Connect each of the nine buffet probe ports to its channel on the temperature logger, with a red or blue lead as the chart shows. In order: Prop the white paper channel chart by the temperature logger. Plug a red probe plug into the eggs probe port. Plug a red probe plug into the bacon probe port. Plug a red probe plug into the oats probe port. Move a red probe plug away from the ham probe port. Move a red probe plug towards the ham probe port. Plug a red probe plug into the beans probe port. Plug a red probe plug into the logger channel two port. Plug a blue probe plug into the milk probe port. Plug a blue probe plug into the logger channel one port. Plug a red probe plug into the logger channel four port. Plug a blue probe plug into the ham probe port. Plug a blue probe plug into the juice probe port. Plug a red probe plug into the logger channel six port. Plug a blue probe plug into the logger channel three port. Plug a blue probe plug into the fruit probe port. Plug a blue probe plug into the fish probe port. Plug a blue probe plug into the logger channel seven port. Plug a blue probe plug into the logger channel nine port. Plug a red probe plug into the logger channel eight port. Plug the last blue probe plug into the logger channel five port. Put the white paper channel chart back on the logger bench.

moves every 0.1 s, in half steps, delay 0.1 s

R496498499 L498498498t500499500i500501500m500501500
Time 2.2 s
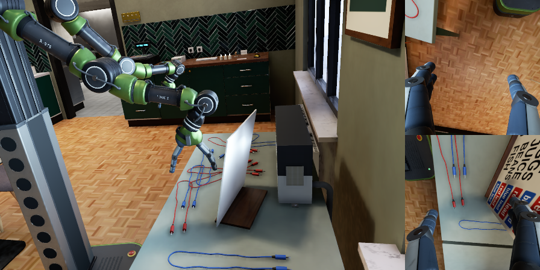C521 R476617479500600500600500499126t500425646i512574647m488574647e412531488 L434618699500600500400500501126t500575645i512426647m488426647e387544644

R504500497499500496500 L505500505503502496500t500491500i500509500m500509500
R516502496499500490500 L519502518509508489500t500488500i500512500m500512500
R526504495498498484500 L521500503510518487500t500489500i500511500m500511500
R527506494500498482500 L514496470507532489500t500489500i500511500m500511500
R516512484500492484500 L504488421503550494500t500489500i500511500m500511500
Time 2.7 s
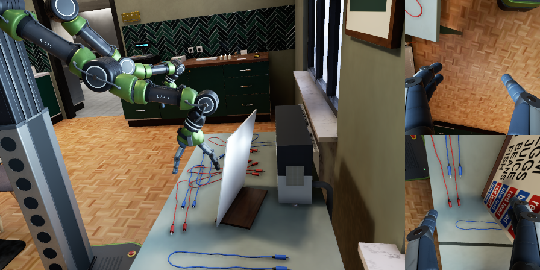C521 R480618479506600499600494500126t500425646i512574647m488574647e413531488 L437618700506600504401505509103t500561646i512441647m488441647e385546642

R495522464501482490500 L495482376500568498500t500489500i500511500m500511500
R467528436499468494500 L490476348500580498500t500489500i500511500m500511500
R437532409499456496500 L488472332500586500500t500489500i500511500m500511500
R412522397497448496500 L487470328500588500500t500489500i500511500m500511500
R393506391496444497500 L489470326498588500500t500489500i500511500m500511500
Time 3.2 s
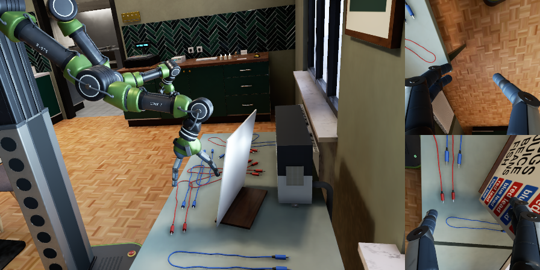C521 R476623469511599501598489517126t500425646i512574647m488574647e407537486 L437614675508600501415506553072t500545646i512456647m488456647e373557625

R381488397494446497500 L489472328498586500500t500496500i500503500m500503500
R374472404492450499500 L489472330496584501500t500483497i500513498m500513498
R371460410490454499500 L490472332498582500500t500497499i500503499m500503499
R372452414490456499500 L490472332498582500500t500484496i500513498m500513498
R372444418490458499500 L489472330498580502500t500504501i500499501m500499501
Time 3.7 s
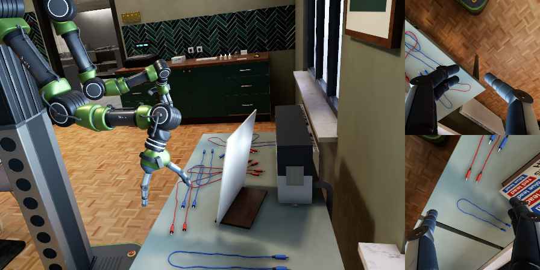C521 R452620448513599501585488551126t500425646i512574647m488574647e381555484 L435609640506600496460506591046t500531645i512468646m488468646e356563610

R373438422490460499500 L489470330496580503500
R373432424490464499500 L491470330496578503500i500495501m500495501
R375430426490464499500 L491470330496576501500
R376426430490466499500 L491470330496574501500
R378424432488466502500 L491470330496574501500
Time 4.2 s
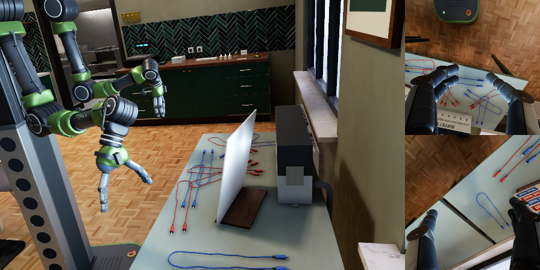C521 R427607432514599499568491573126t500425646i512574647m488574647e359562487 L434603606502600493513507599050t500534645i512467647m488467647e347564606

R380422433488468502500 L491470330496574503500
R382420435488470502500 L491470330496572503500
R398428443490474501500 L491468328498572502500
R417442455492480501500 L491468328498570502500
R444460471494486501500 L491468328498570502500
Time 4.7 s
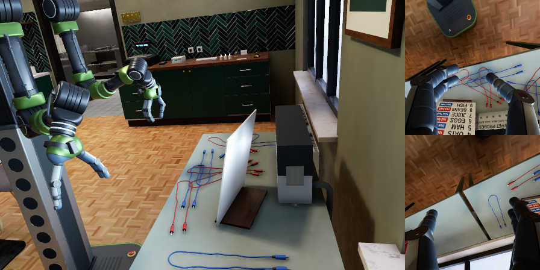C521 R403591418515599495550497586126t500425646i512574647m488574647e345564493 L432596568496600494563508577050t500534645i512467647m488467647e352564601

R468478484 L491468328496568503500
L491468328496568503500
L491466330498566502500
L489466330498566502500
L489466330498566502500
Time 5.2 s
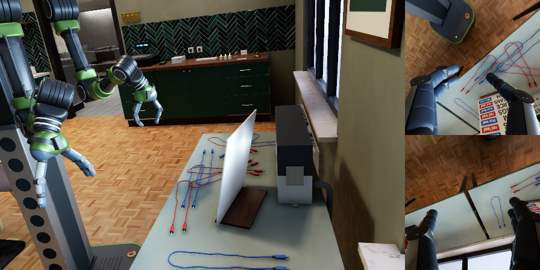C521 R400588416515599494547498588126t500425646i512574647m488574647e344564493 L430591537492600496589509544050t500534645i512467647m488467647e360561591

L487464330498564500500
L487464330498564500500
L488464332498562500500
L490466334498560502500
L490468352498554502500
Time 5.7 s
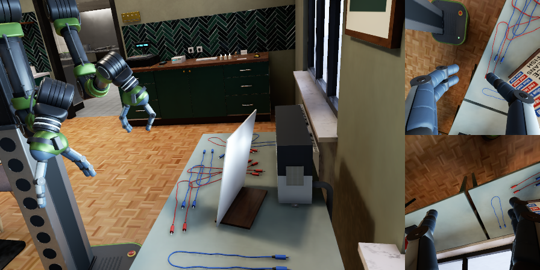C521 R400588416515599494547498588126t500425646i512574647m488574647e344564494 L428583500490599501599510496050t500534645i512467647m488467647e369552568

L492474380498544500500
L493480420498530500500
L496488458
hold
hold
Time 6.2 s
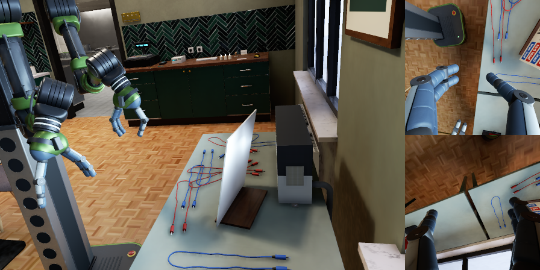C521 R400589416515599494547498588126t500425646i512574647m488574647e344564494 L427580483489599503596511476050t500534645i512467647m488467647e372545558

hold
hold
hold
hold
L496498503
R496496503 L497498504
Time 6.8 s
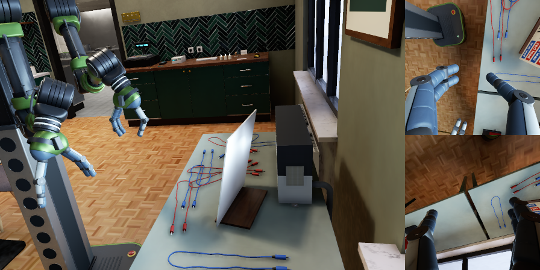C521 R400589416515599494547498588126t500425646i512574647m488574647e344564494 L427580483489599503596511476050t500534645i512467647m488467647e373544558

hold
L497498504
hold
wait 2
B505503498
B514507495
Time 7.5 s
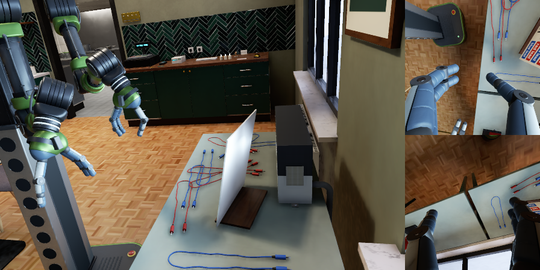C521 R400588416515599494548498588126t500425646i512574647m488574647e345564494 L427580483489599503596511476050t500534645i512467647m488467647e373545558

B524511491
B533515488
R509500507 B540519486
B546521484
B551523481
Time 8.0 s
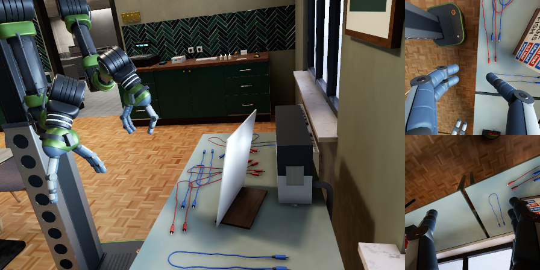C521 R408588420515599494551498586126t500425646i512574647m488574647e356564499 L438580486490599503596511472050t500534645i512467647m488467647e387545563

B555525480
B556526479
B556525480
B555525480
B552524481
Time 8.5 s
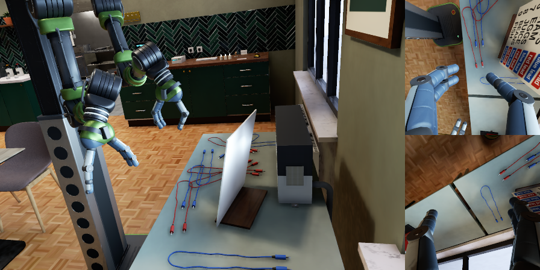C521 R429588426514599493557498582126t500425646i512574647m488574647e382564509 L463580490490599504593511465050t500534645i512467647m488467647e417545570

B548522483
B541519485
B534516487
B526512490
B517508494
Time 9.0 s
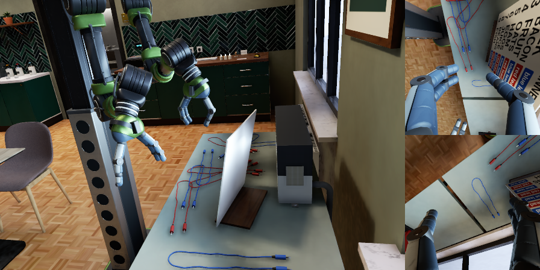C521 R447588431513599492562498578126t500425646i512574647m488574647e406564517 L486580492490599505591511459050t500534645i512467647m488467647e446545575

B507503497
hold
hold
hold
hold
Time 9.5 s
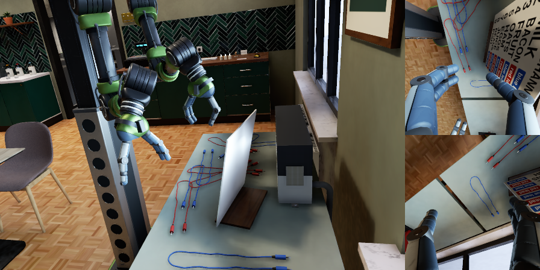C521 R447588431514599492563498578126t500425646i512574647m488574647e408564517 L487580492490599505590511458050t500534645i512467647m488467647e447545575

hold
hold
hold
hold
hold
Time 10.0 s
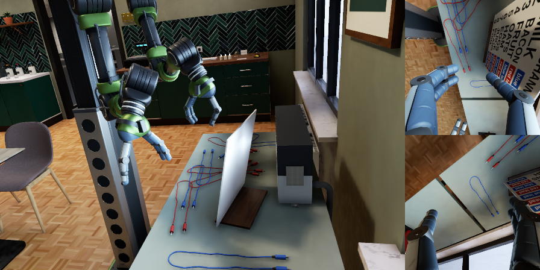C521 R449588431513599491563498578126t500425646i512574647m488574647e408564517 L488580492490599505590511459050t500534645i512467647m488467647e448545575

L523496499
L553492495
L595488488
L621486485
L637482482
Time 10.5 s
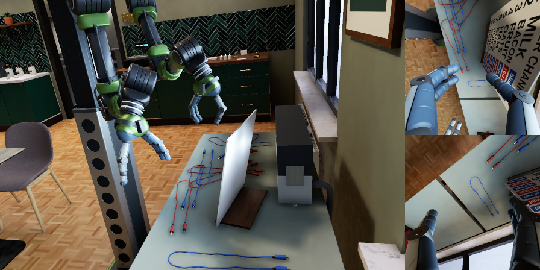C521 R448588431513599491563498578126t500425646i512574647m488574647e408564517 L494579491490599505590511458050t500534645i512467647m488467647e451542573

L634484483499500498500
L601496488
L561510495
L527516499
L511512501
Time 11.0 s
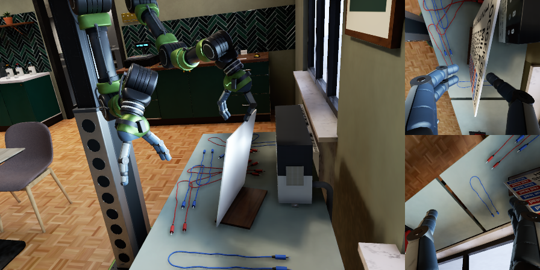C521 R448588431513599491563498578126t500425646i512574647m488574647e408564517 L518578487490599505590511459050t500534645i512467647m488467647e464530566

hold
L501504502
hold
hold
hold
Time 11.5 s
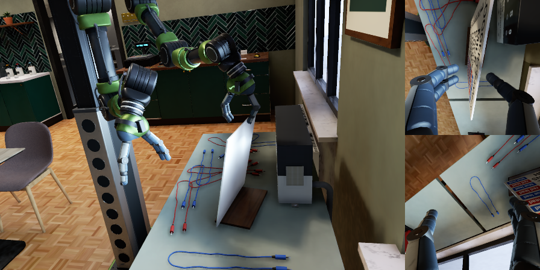C521 R448588431513599491563498578126t500425646i512574647m488574647e408564517 L520580487491599505590511459050t500534645i512467647m488467647e465529566

hold
hold
hold
R499498503
L497496503
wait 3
L503514501t500496500i500504500m500504500
L506530500t500488500i500512500m500512500
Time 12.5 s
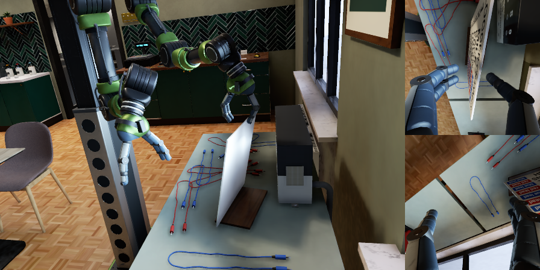C521 R448588431513599492563498578126t500425646i512574647m488574647e408564517 L520580487491599505590511459050t500534645i512467647m488467647e465530566

L506544500t500491498i500507499m500507499
L503552501t500498500i500502500m500502500
L501552502t500498500i500502500m500502500
L499546504t500485496i500512497m500512497
L499530504t500498500i500503500m500503500
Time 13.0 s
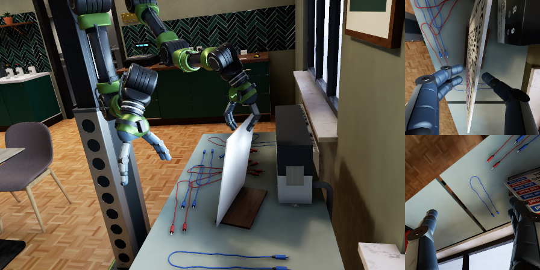C521 R448588431513599491563498578126t500425646i512574647m488574647e408564517 L521588486490599505590511459034t500526645i512475646m488475646e465529566

Lt500494499i500506499m500506499
Lt500505502i500497501m500497501
Li500498501m500498501
hold
hold
